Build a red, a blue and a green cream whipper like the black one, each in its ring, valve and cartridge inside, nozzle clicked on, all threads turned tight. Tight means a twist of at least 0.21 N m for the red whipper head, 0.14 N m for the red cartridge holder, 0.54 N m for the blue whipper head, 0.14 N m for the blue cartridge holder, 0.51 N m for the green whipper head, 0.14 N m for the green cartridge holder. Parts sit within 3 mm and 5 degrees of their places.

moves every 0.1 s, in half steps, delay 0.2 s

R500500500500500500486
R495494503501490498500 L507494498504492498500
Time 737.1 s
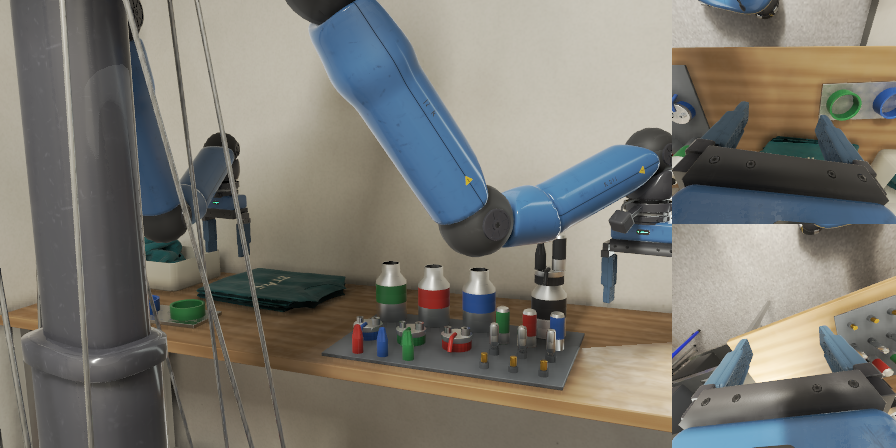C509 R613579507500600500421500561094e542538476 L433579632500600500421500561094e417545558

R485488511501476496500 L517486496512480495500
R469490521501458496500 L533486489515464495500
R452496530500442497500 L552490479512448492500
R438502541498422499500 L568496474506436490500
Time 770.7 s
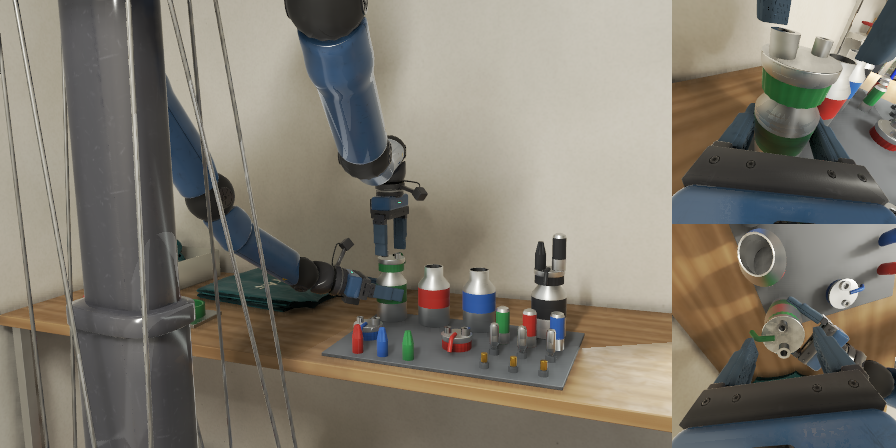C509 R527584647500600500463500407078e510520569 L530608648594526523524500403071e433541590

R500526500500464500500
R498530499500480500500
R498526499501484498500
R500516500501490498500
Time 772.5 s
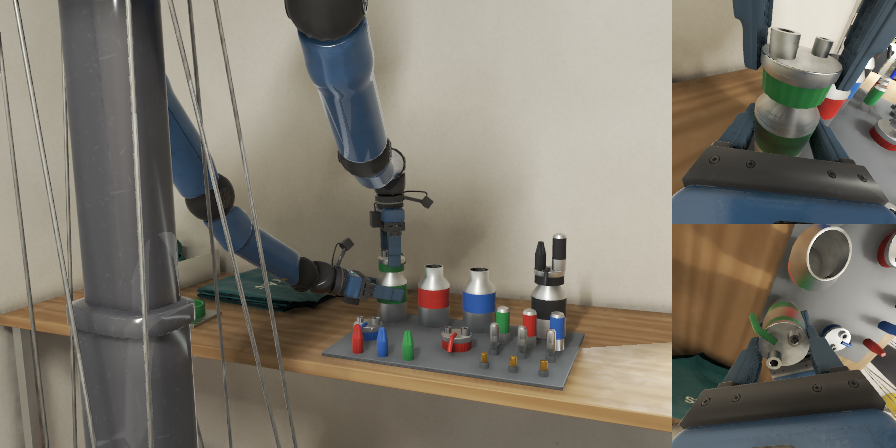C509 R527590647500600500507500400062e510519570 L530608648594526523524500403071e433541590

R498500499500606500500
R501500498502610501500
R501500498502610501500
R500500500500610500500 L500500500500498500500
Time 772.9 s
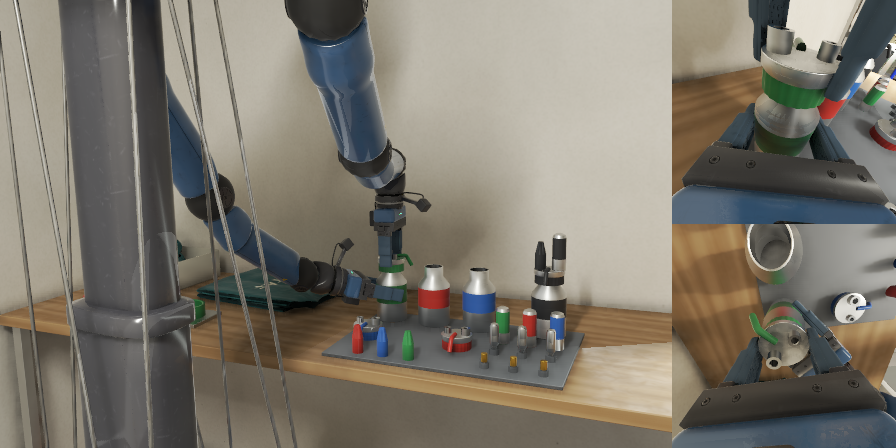C509 R527590647500600500434500424062e510520570 L530608648594526523524501403071e433541590

R500500500500610500500
R501500498500610500500
R501500498500608500500
R498500499498608499500
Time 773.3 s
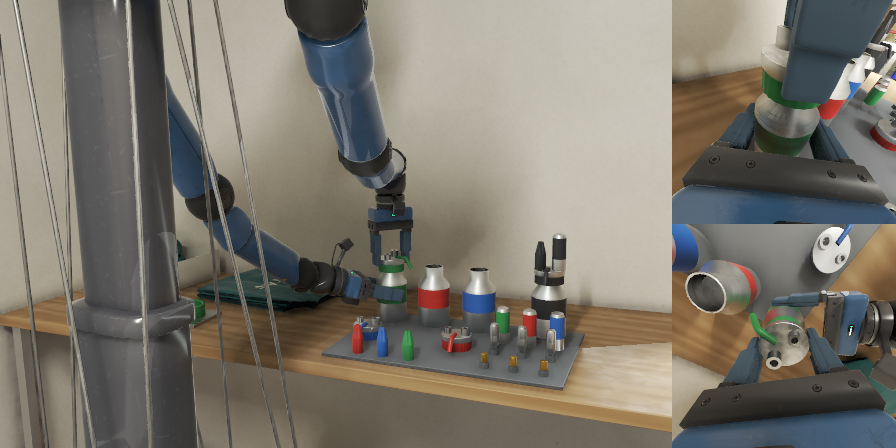C509 R527591647500600501400500498062e510520570 L530608648594526523524501403071e433541589

R498500499498610499500
R500500497498610499500
R500500497498608499500
R500500497498598499500
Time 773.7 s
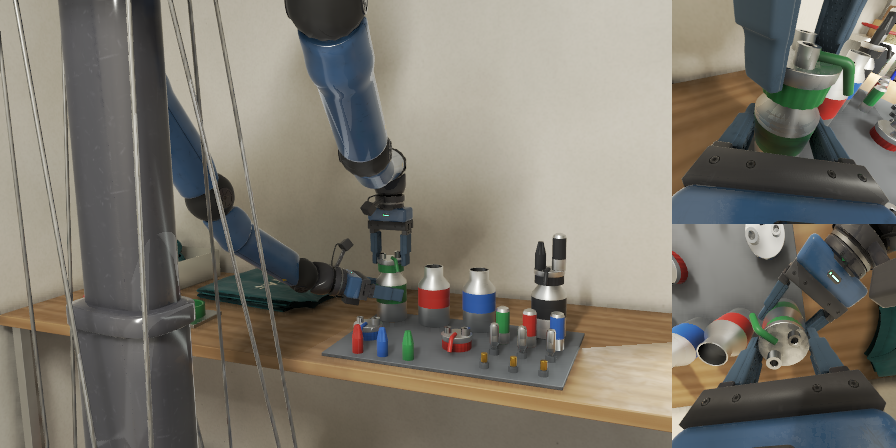C509 R527591647500600500424500564062e510519570 L530608648594525523524500403071e433541590

R500500497498578499500
R500500497498560499500
R498500499498550499500
R498500499498546499500
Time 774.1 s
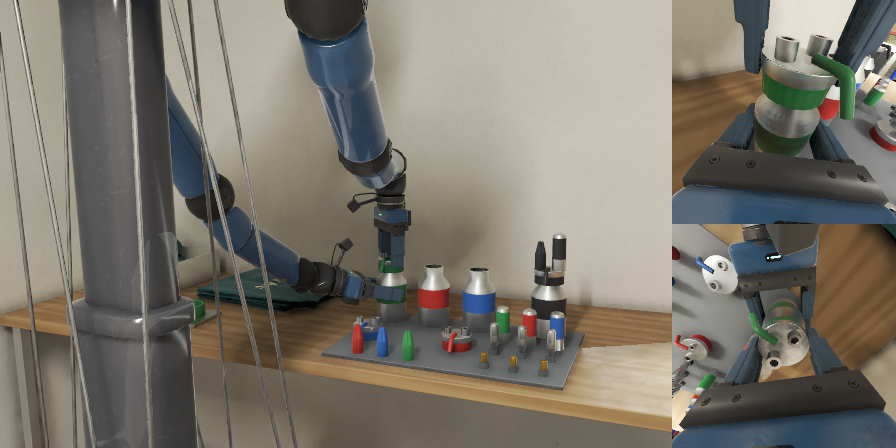C509 R527591647500600500479500598062e510520570 L530608648594525523524500403071e433540590

R498500499498540499500
R498500499498532499500
R498500499498522499500
R498500499500514500500
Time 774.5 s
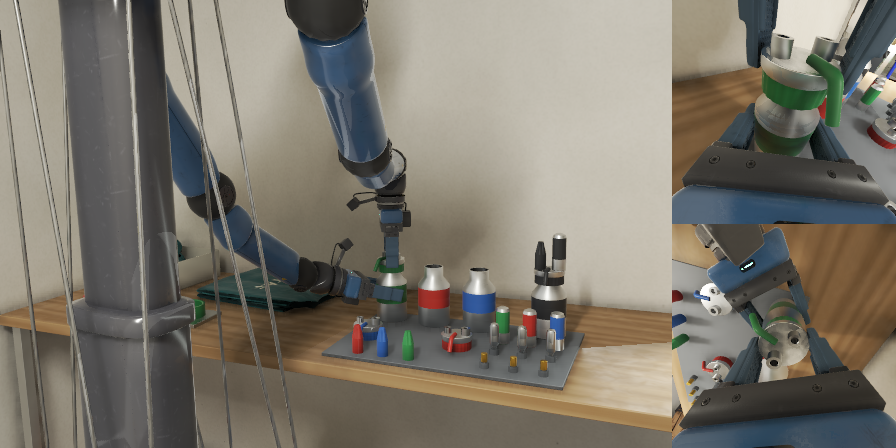C509 R527591647500600500507500600062e510520570 L530608648594526521522499402071e434540591

R498500499500512500500
R498498499498512499500 L500498503
R497498500498512499500
R499500502500512500500
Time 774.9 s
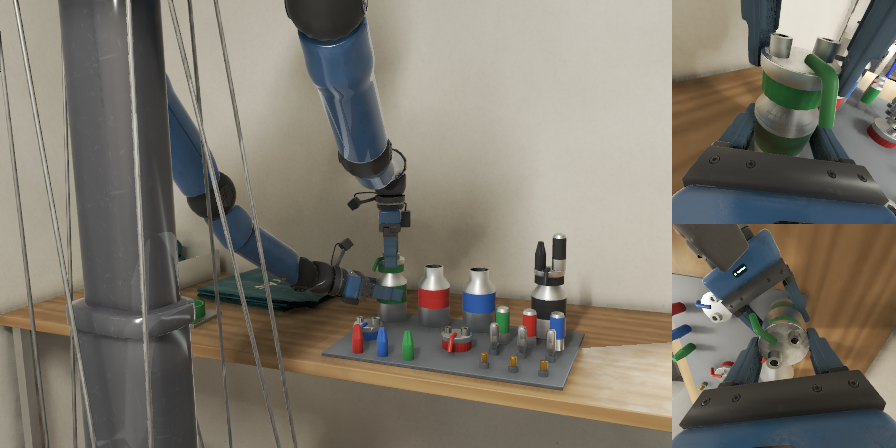C509 R527591647500600500515500599062e510520569 L530608647594526521521499402071e434540591

hold
R500498500500500500500 L500498500500500500500
hold
hold
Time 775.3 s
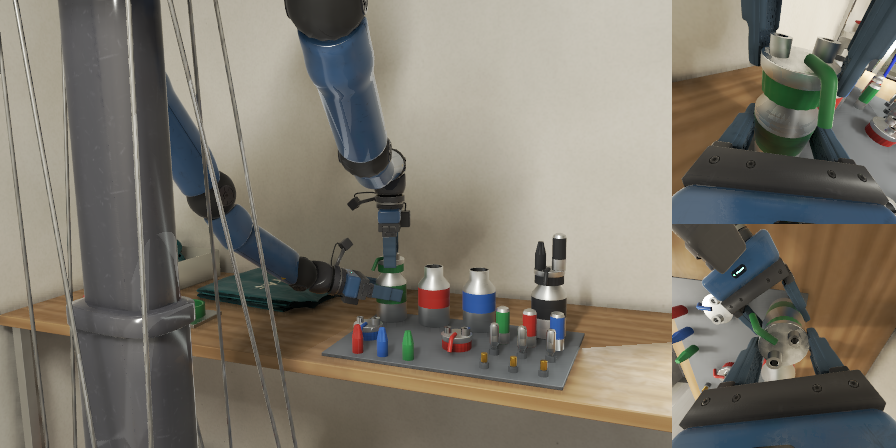C509 R527591647500600500516500599062e510520570 L530608647595526519520499402071e434540591

hold
hold
R498498499500504500500
R497498500502508501500
R499500502502510501500
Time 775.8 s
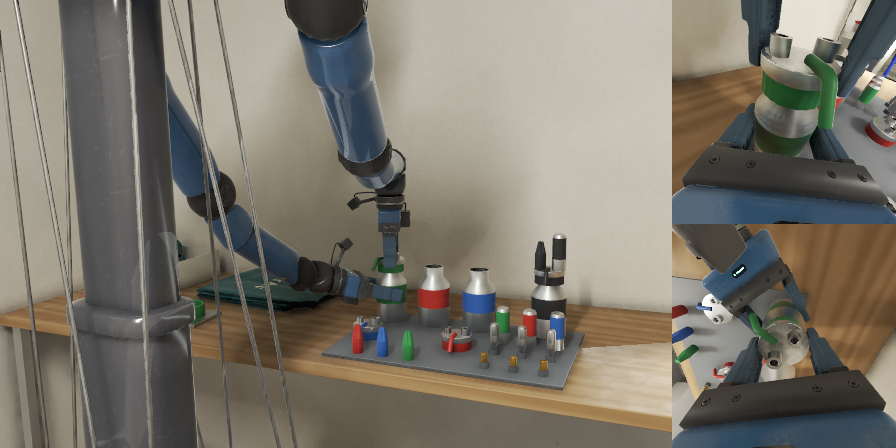C509 R527591647501600500516500599062e510520570 L530608647595526519520499402071e434540591

R499498502502512501500 L500498500
hold
hold
R499500502502508501518
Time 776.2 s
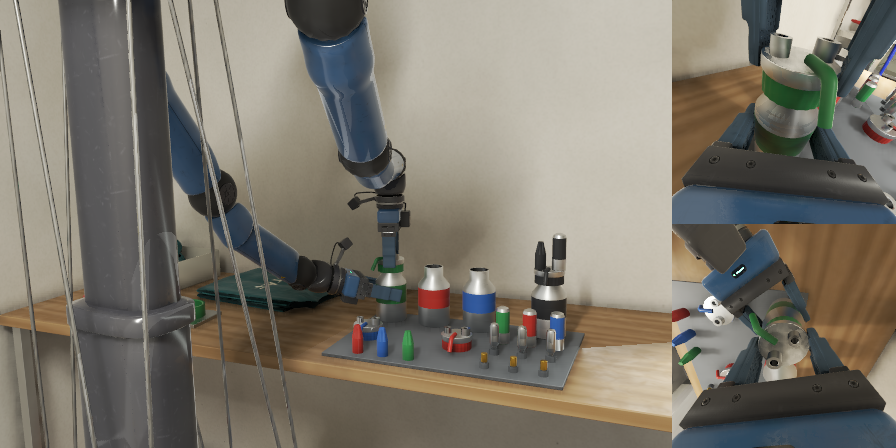C509 R527591647500600499519500598062e510520570 L530608647595526516517499402071e434539592

hold
hold
hold
hold
hold
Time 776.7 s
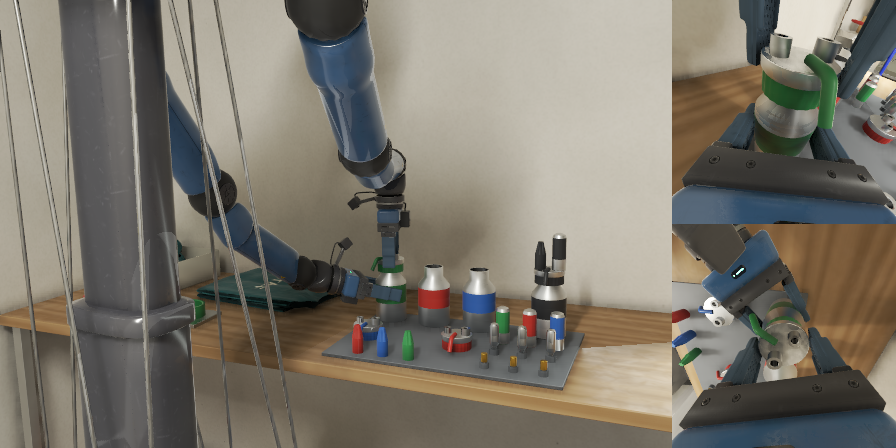C509 R527591647500600500520500598080e510519570 L530608647595526519520499402071e434540591

R500496500
R500486500
R501470498
R502454494
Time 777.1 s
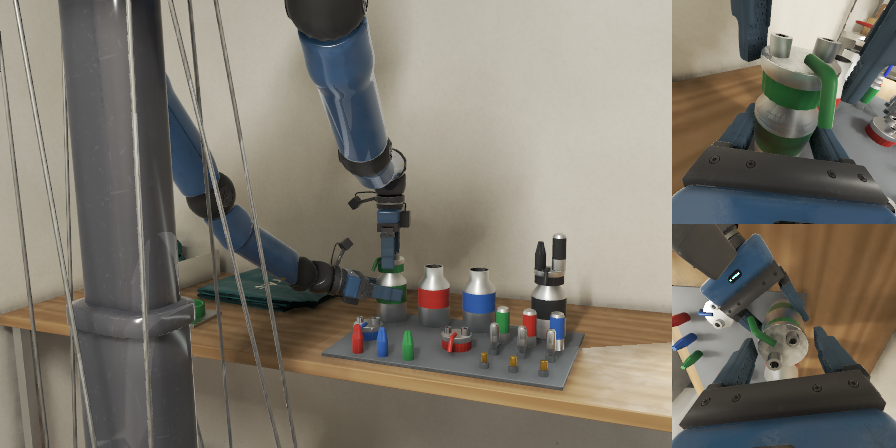C509 R527590647500600500522500598080e510520570 L530608647595526520520499402071e433540591

R509446484500496500500
R532460454500492500500
R557480422498490499500
R570502405498488499500
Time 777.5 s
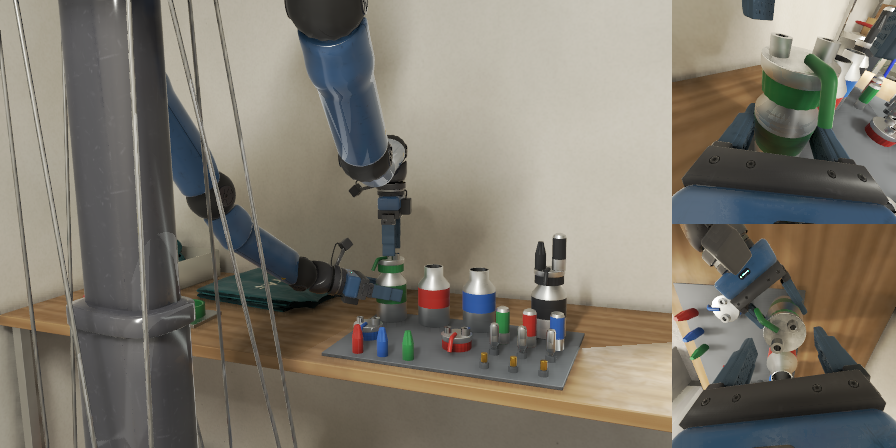C509 R528580645500600501520499598080e511525565 L530608647595526519520499402071e434540591

R571518400500486500500
R571528400500486500500
R569534403500486500500
R567538408498486499500
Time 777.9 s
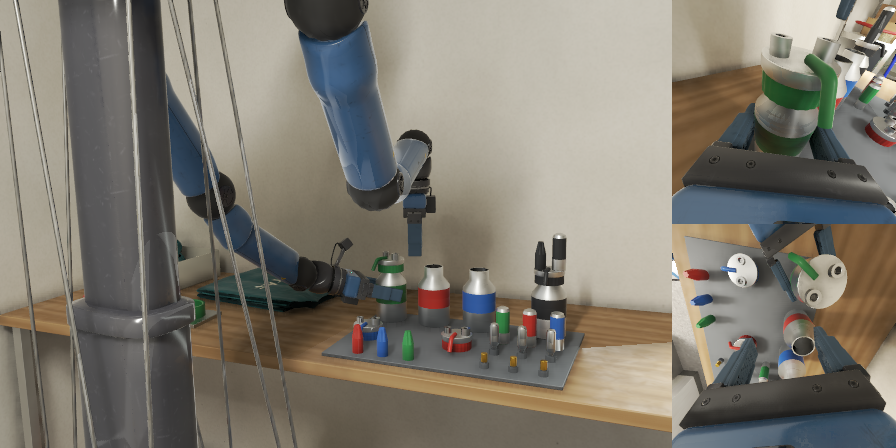C509 R543582624500600501511499599080e514537548 L530608647595526519520499402071e434540591

R567540408498486499500
R567544408498486499500
R565546408500488500500
R560546417500488500500
